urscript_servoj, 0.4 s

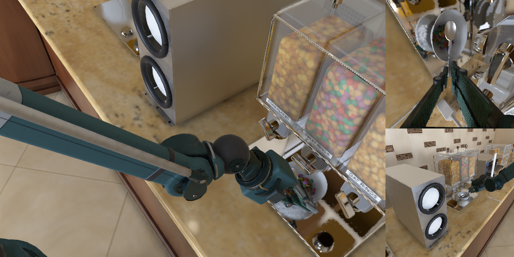R joints 17 13 140 -17 49 101, 760 -292 107, 56 -41 -72, 71 -21 67, 9. Torso joints 81. Camera 285 -474 954, 35 51 -79, 82 -57 0
servoj([0.2922, 0.2294, 2.4481, -0.3049, 0.8575, 1.7663])
rq_move(241)
set_torso([0.081])

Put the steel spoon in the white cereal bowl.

servoj([0.2285, 0.2709, 2.4818, -0.5010, 0.9095, 1.8338])
rq_move(255)
